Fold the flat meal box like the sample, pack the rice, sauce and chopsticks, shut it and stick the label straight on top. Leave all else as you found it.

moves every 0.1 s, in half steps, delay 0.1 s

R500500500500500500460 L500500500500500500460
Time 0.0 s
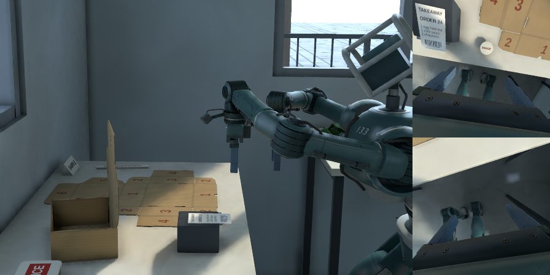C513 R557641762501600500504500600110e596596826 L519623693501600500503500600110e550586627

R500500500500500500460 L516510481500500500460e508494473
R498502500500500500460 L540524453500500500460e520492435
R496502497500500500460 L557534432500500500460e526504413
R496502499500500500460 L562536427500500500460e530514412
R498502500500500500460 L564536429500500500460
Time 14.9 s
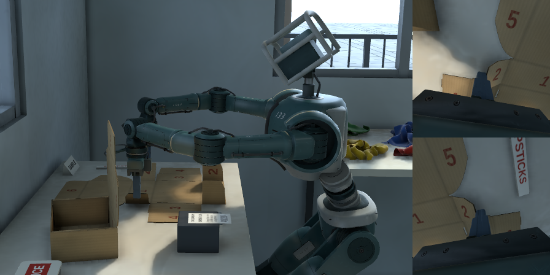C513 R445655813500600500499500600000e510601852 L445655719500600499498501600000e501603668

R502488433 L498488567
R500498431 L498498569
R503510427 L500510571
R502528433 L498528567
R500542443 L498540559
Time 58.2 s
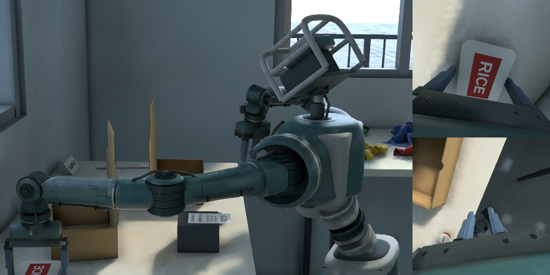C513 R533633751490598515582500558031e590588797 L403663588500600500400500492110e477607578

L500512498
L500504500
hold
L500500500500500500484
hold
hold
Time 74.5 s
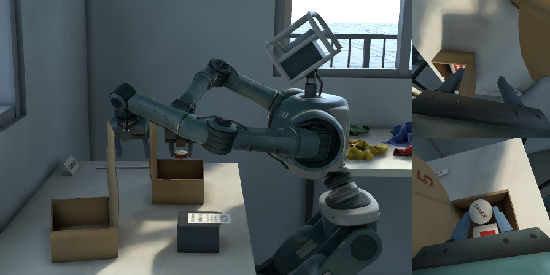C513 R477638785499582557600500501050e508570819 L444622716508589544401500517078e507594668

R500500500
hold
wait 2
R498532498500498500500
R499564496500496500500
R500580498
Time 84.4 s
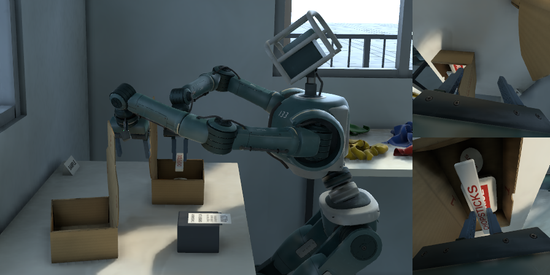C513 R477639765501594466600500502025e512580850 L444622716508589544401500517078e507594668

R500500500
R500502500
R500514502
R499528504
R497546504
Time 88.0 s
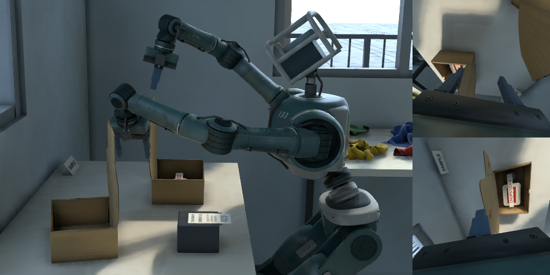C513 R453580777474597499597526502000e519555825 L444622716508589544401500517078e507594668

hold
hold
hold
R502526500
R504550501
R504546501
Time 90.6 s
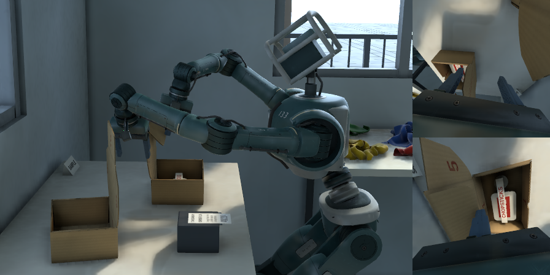C513 R465619777474597499597526502000e518563843 L444622716508589544401500517078e507594668

hold
R504498503
R534480513
R568460528
R575454550498500500500
R563464570496498497500
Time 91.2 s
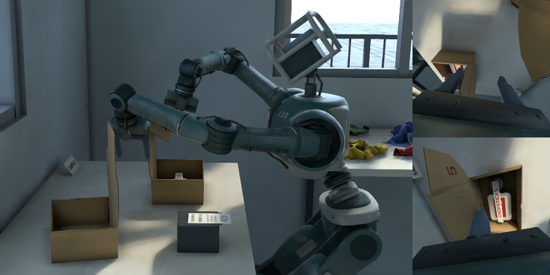C513 R472615780474597499597526502000e522561847 L444622715508589544401500517078e507594668

R537480587491494492500e555522587
R519494598486492487500e555542591
R505504605482492486500e550556584
R493510605482490486540e544560572
R477512599484490487540e532552552
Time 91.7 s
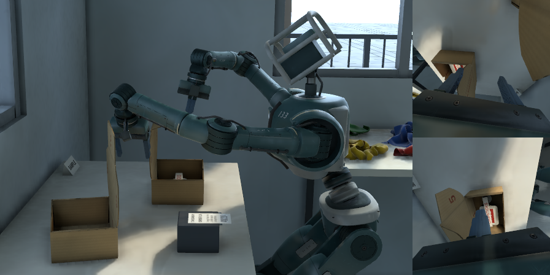C513 R482610803481597488598520505000e536569870 L444622716508589544401500517078e507594668

R462514592484492487540
R438520573484492489540
R416522550484490489540
R404524521484490489540
R398524499484492489540
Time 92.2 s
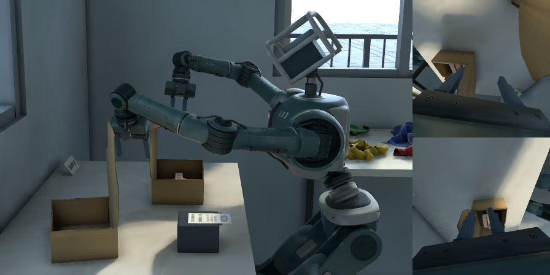C513 R469615825494596471599509511035e537579875 L444622716508589544401500517078e507594668

R400524481484492489535
R406522470486492489500
R429520459488492491500
R456516454491494494500
R479508465494498499500
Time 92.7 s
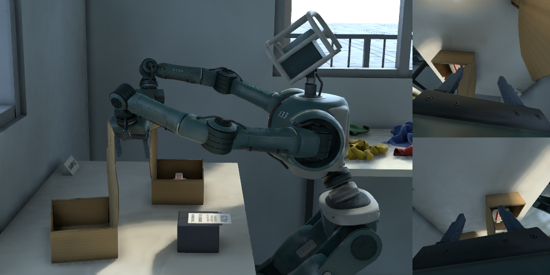C513 R445621821507590458598501518079e515584856 L444622716508589544401500517078e507594668

R491502484
R498500498500500500500
hold
hold
R500500488 L501500504500498500500
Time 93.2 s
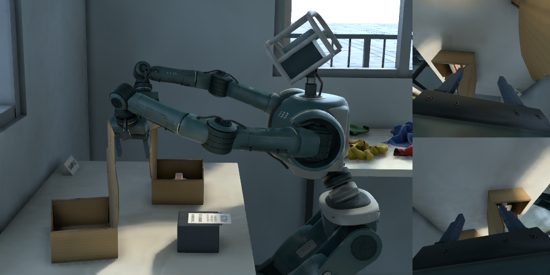C513 R442622817509589455598500519079e511585851 L444622716508589544401500517078e507594668

R501500478 L505500507
R503498478e501490496 L506502509500498500500
R507498485 L508500510
R514500493 L514500509
R517500495 L519500508
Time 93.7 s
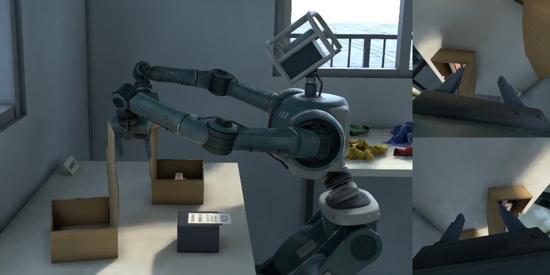C513 R443622813509589456598500519079e511584850 L445622717507589544401500515078e508595667

R522500494 L523500507502500500500
R526500493 L527500510
R533498488498502500500 L532498513502498500500
R536498485498504500500 L535498519500496500500
R537496477498508500500 L537498526502492500500
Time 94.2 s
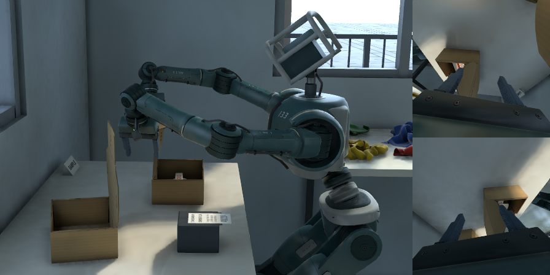C513 R449622812509589456598500519079e516583857 L451622718507589544401500515078e511596661

R537496471498510500500 L536498532502490498500
R534498464498510500500 L532500535502490498500
R529498461498510500500 L526500540502490500500
R521500459500510500500 L520500543500490500500
R512500460500512500477 L512500541500488498478
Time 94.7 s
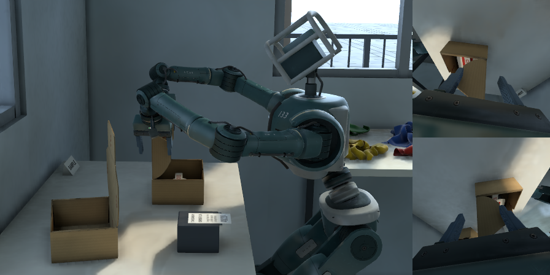C513 R458622804505589455599500512079e522582864 L460621726503589545400500508078e513597657

R501500457498522498500e500486492 L501500543501478496500
R492502460499530494461 L490502541501470496461
R491502474499522496500 L488502526501478496500
R492502490 L492500511
L495500503
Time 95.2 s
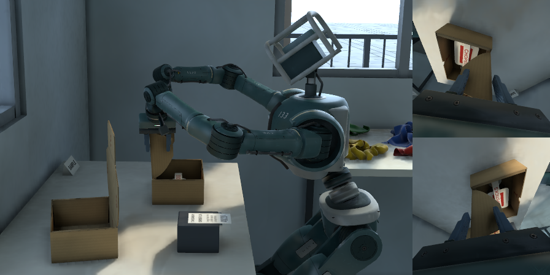C513 R459622795499589455600498494049e521579862 L460622736498589545401503490049e511596660

R498500498500500500500 L498500502
hold
hold
R512508500500500512500 L512508500499500514500
R526514501499500524500 L527516499499500526500
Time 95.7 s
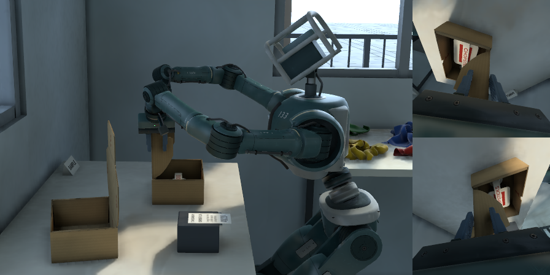C513 R458622795499589455600498493037e521579861 L459622736498589545401503490037e511596661

R531518500499500533500 L533518501500500531500
R527518499499500535500 L526518501501500533500
R524520501499500536500 L524522501501500537500e533504460
R524526501498500538500 L526526501498500540500
R524528501499500543500 L524528503499500543500
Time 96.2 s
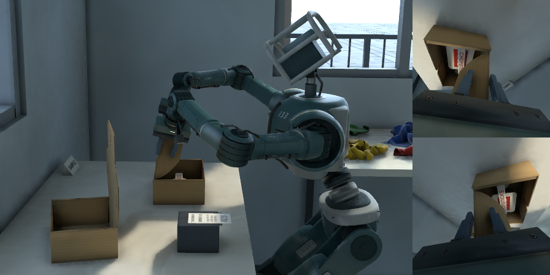C513 R465626795474585455596526493037e532581873 L466626736472585544404474489037e519598649

R522532501499500545500 L524534503499500543500
R520532500499498547500 L522534503499500545500
R516532499499498547500 L518536502499500545500
R513532499499500547500 L514536501499502545500
R509532498499500545500e521560519 L510534502499502543500
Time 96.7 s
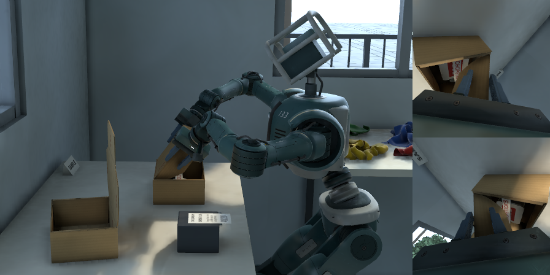C513 R470634795442567454577563493037e544590883 L472634736440567543423437490037e527604641

R506522499500500531500e514550513 L506524501500500531500
R500510500499500514500
hold
L498504500500500500500
hold
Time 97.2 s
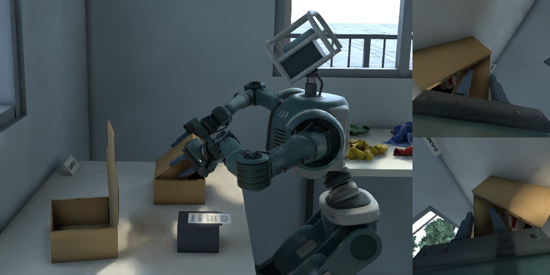C513 R472639795428551453561579492037e547599886 L473638736427552544439422490037e529611639

hold
R501486537500500500540
R506468569502502498540
R517446567508504491540
R529434539514506480540 L500502500
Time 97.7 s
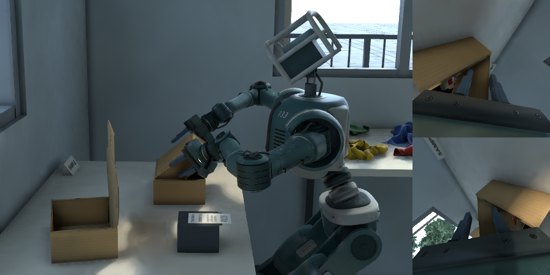C513 R473635802428552454561579492049e555599889 L473638736426552544439421490037e529611639

R537428518518506473540
R542426507520508472537
R543428490520508472500e462434478
R540432476520508472500
R534448452522508472500
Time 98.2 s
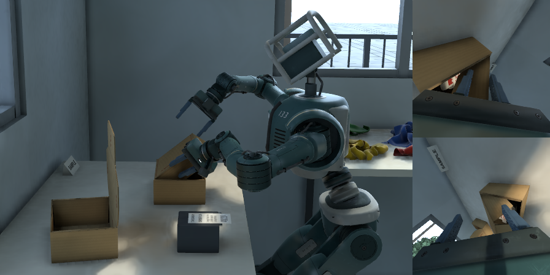C513 R483617806439572467577564499094e555590887 L473638736426552544439421490037e529611639

R527472428522508474500
R517496410520510473500e414402404
R509514406520510473500e416416391
R505532407520508473500e418436383
R504544413518506473500e425460387
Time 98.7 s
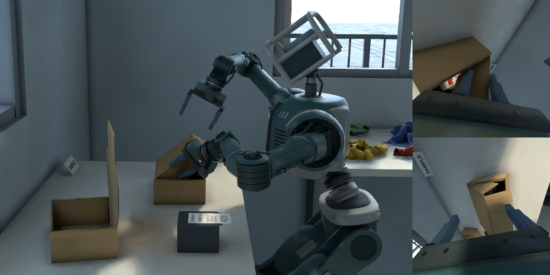C513 R489611788458590487590543502104e535566867 L473638736426552544439421490037e529611639

R504544431515506479500
R504534452511504486500
R501518476506502493500
R500506492
hold
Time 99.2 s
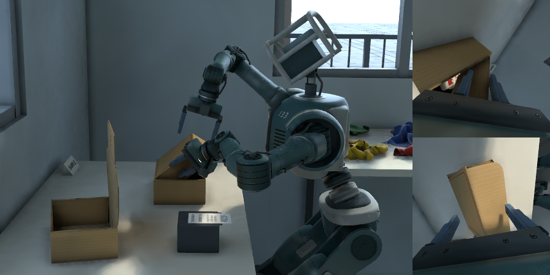C513 R489620772474596500596526502104e521560845 L473638736426552544439421490037e529611639

hold
R486536499499498475506
R474570499502496451500
R472578498501496453500
R478558497500498469491 L499500496496500497500
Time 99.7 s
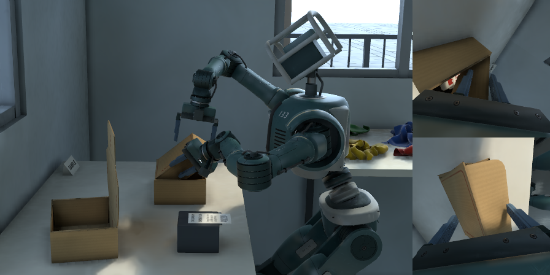C513 R487628772491600500600509503110e516566843 L473638736426552544439421490037e529611639

R482536500500500492500 L505490464480504486500
R482518500500500508479 L511480429463506472500
R486512499499500514500 L528472416454508464500
R488510500499500514495 L547470420453510462500
R494514501499500514500 L562468425451512461500
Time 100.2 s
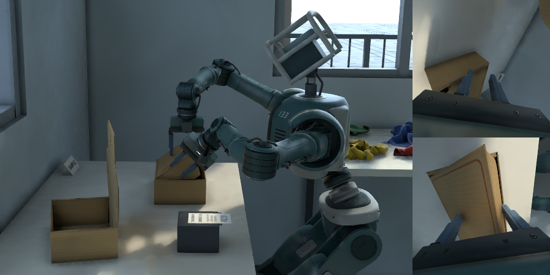C513 R482636771499600500600501504089e511572840 L476635724439572532426433509037e533601636

R500518502501500516500 L566468430451510461500
R506524501498500518500e509490508 L569468433449510461500e493448515
R510526500499500516513 L569468435449510461500
R518522502500500500500 L571466435449510461500
R524516501502500482500 L568468438451510461500e494448521
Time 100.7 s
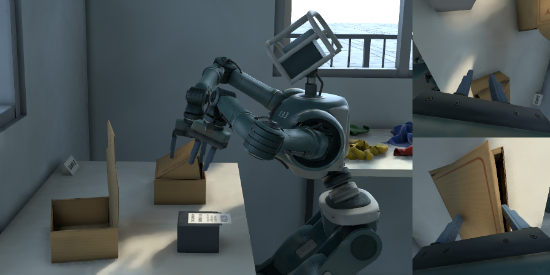C513 R482640771483599499598517504092e513570842 L494626706470595499412473539037e534588637

R518510502500500480500 L543478458466506475500e499458516
L516490481484502489500e500478508
hold
L500500500
hold
